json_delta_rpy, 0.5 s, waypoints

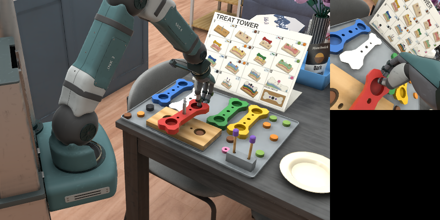R 534 242 79, -14 -12 -98, 86 48 -18, 8, tips 15 34 124, 23 57 125, 7 57 125. Base. Camera -29 -864 834, 30 79 -54, 94 -35 2

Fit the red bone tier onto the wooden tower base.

{"arm": {"position": {"x": -0.2, "y": -0.1, "z": -26.7}, "rotation": {"roll": -0.5, "pitch": 1.0, "yaw": 0.0}, "grip": 0.00, "thumb": {"thumb_x": 0.2, "thumb_y": 21.0, "thumb_z": -8.0}, "index": {"index_x": -1.9, "index_y": -9.3, "index_z": -3.5}, "middle": {"middle_x": -1.7, "middle_y": -9.8, "middle_z": -4.2}}}
